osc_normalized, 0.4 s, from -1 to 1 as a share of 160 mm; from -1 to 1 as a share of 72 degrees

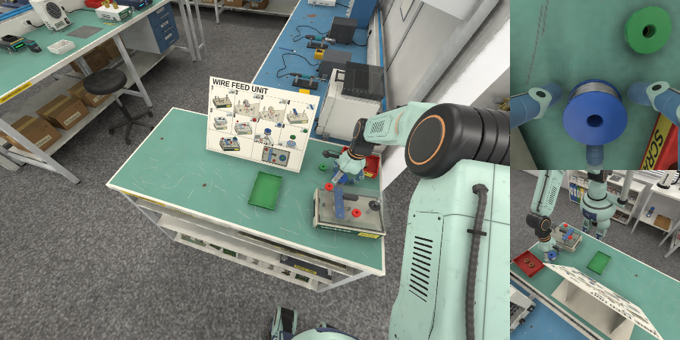R 568 47 840, 0 0 -100, 86 -50 0, 68, tips 0 -42 147, 36 21 147, -36 21 147. Base. Camera 41 232 1525, 55 18 -82, 31 -95 0

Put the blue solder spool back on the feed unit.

[0.000, 0.000, 0.000, 0.000, 0.000, 0.000, 0.22, 0.000, 0.044, 0.001, -0.037, -0.022, 0.001, 0.042, -0.026, 0.001, 0.000, 0.000, 0.000]
